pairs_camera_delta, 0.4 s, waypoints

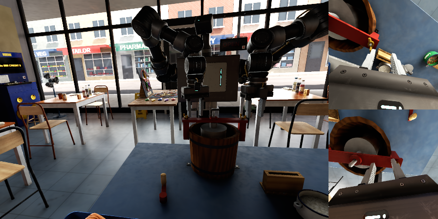R 138 18 741, 5 96 26, -98 10 -15, 44. L 376 19 692, 6 96 26, 100 -8 6, 43. Base. Camera 482, -5 -96 -26

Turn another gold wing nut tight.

R: position x=-31 y=+2 z=+15 rotation rx=-0.2 ry=-6.5 rz=-1.8 grip=+1 | L: position x=-30 y=+1 z=+17 rotation rx=-0.5 ry=-4.9 rz=-1.2 grip=+1 | base forward=+0 left=+0 turn_left=+0.0
